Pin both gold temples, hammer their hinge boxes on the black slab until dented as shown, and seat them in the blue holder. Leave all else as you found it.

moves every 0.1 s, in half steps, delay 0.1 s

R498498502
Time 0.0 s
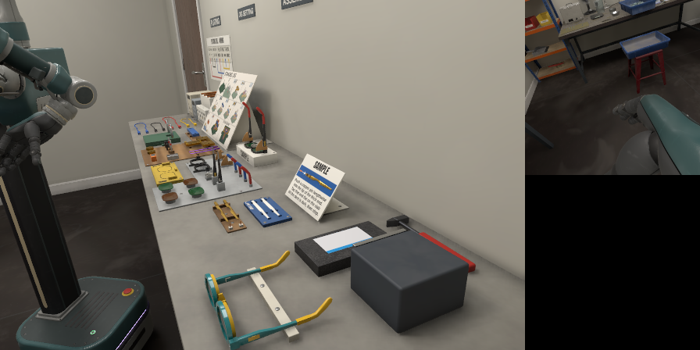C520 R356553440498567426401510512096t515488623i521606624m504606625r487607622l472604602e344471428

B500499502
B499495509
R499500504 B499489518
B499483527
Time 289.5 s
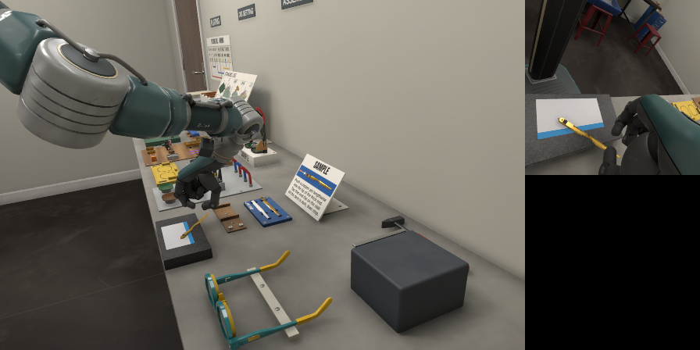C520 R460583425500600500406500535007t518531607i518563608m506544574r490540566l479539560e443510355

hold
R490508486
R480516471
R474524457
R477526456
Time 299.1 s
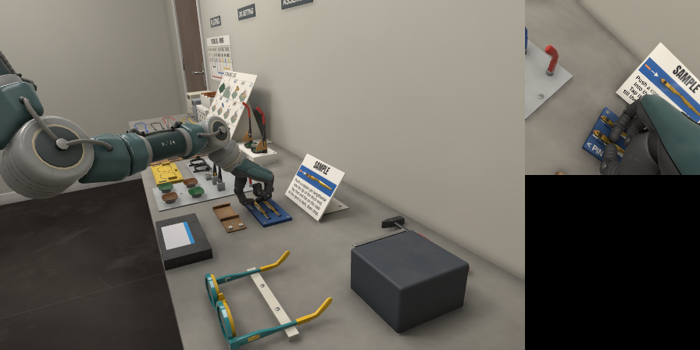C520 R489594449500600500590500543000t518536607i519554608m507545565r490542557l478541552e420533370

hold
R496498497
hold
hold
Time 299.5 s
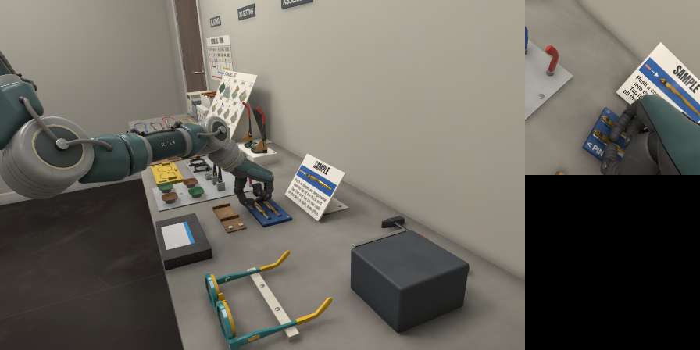C520 R489594449500600500590500543000t518536607i519555608m507545565r490542557l478541552e420533370

hold
R498500500
R498502500
hold
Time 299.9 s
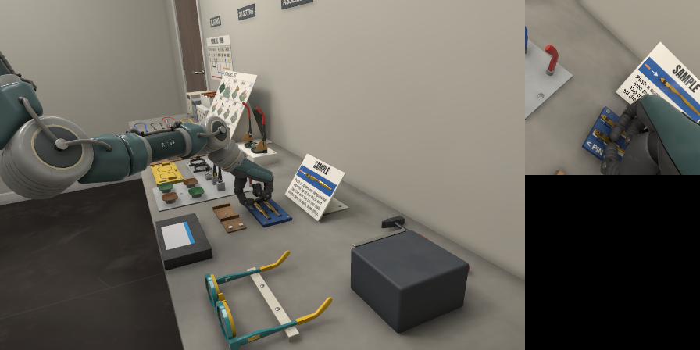C520 R489594449500600500590500543000t518536607i519555608m507545565r490542557l478541552e420533370

hold
hold
Rt500502499i500497499
Rt500500501i500499500
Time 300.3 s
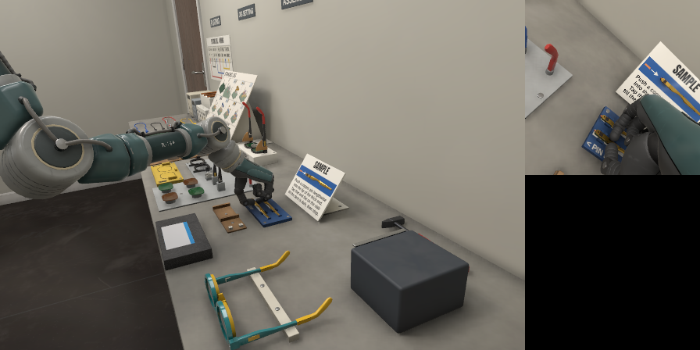C520 R489594449500600500590500543000t518536606i519555608m507545565r490542557l478541552e420533370

Rt500499500i500501500
Rt500498500i500502500
Rt500497500i500503500
Rt500496500i499504500
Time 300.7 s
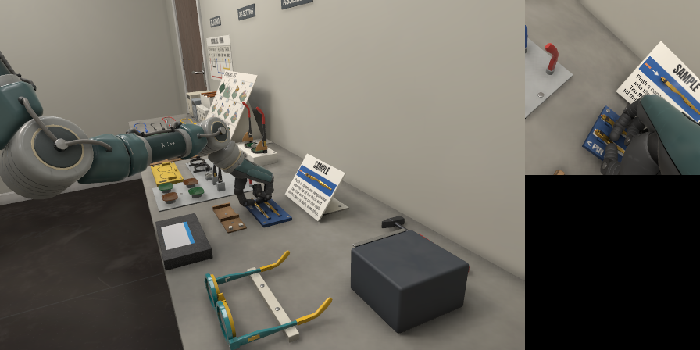C520 R489594449500600500590500543000t518535607i519556608m507545565r490542557l478541552e420533370

Ri499505500
Rt500499500i499504500
Ri499503500
hold
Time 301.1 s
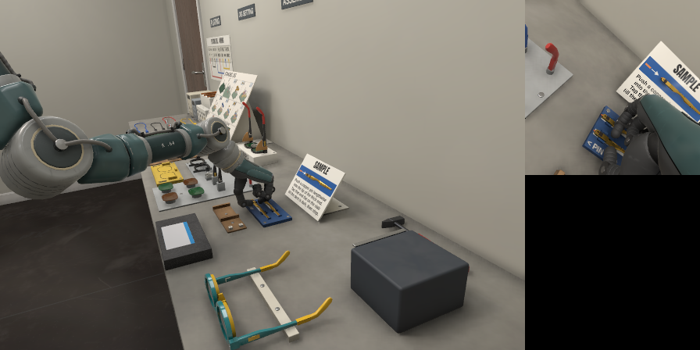C520 R489594449500600500590500543006t517532607i518561608m507545565r490542557l478541552e420533370

hold
hold
R498494500i499503500m500499504r500498503l501498502
R498488498t500499500m500499507r501497504l501498503
R498480490i500501500m500499507r500499506l501498503
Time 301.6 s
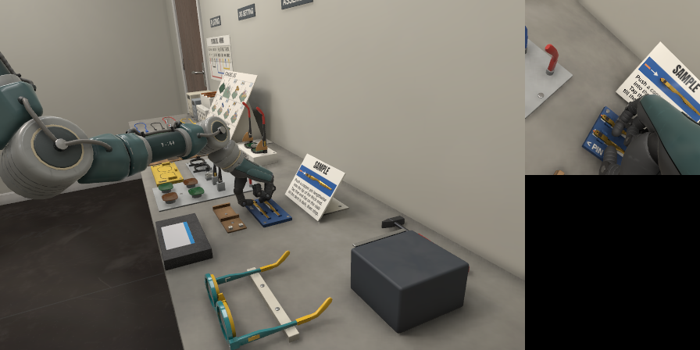C520 R489593449500600500590500543007t517532607i518564608m507544569r490540560l479539554e420533370

R494476477500502500500i500499500m500500505l500500505
R493476452500504500500r500501503
R490476432500506500500r500500502
R490476422500506500500r500500502
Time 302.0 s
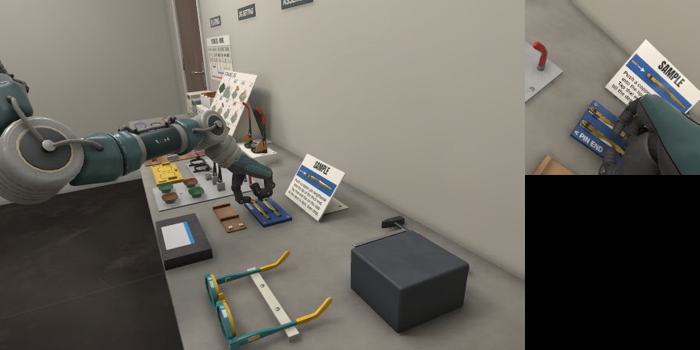C520 R488588440500600500591500541007t517531607i518563608m507544573r490540565l478539559e419531361

R490476423500506500500
R492480436500506500500
R493484452500506500500e497482455
R496492473
